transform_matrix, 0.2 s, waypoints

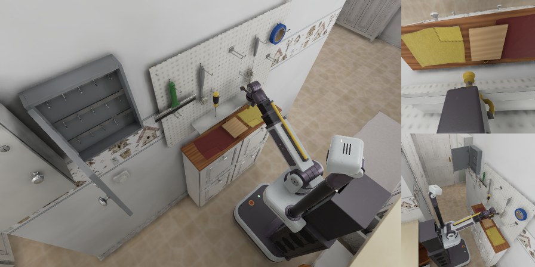R 583 -73 189, 4 -3 -100, -12 99 -4, 40. Camera 28 780 1302, 44 -35 -83, -63 -78 0
matrix: -0.992 -0.122 0.041 0.583 -0.123 0.992 -0.032 -0.073 -0.037 -0.037 -0.999 0.189; gripper: 0.040

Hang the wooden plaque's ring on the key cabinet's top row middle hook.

matrix: -0.923 -0.382 0.048 0.565 -0.384 0.923 -0.020 -0.072 -0.037 -0.037 -0.999 0.187
